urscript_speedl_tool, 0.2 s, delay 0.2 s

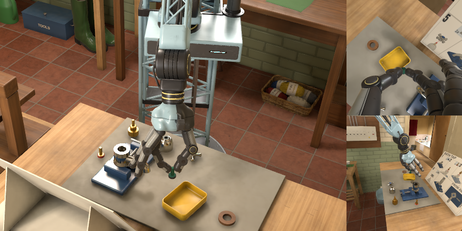R 36 1012 1047, 2 91 -42, -99 -4 -15, 4, tips 0 -16 175, 30 96 176, 0 12 177, -30 105 172. Base. Camera 1144, 2 63 78, 100 -4 0

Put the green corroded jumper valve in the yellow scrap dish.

speedl(in_tool([-0.005, -0.032, 0.083, 0.05, 0.03, -0.06]), a=5)
rq_move(255)
set_thumb([0.000, 0.000, 0.000])
set_index([0.000, 0.000, 0.000])
set_middle([0.000, 0.000, 0.000])
set_ring([0.000, 0.000, 0.000])
set_base([0.000, 0.000, 0.00])
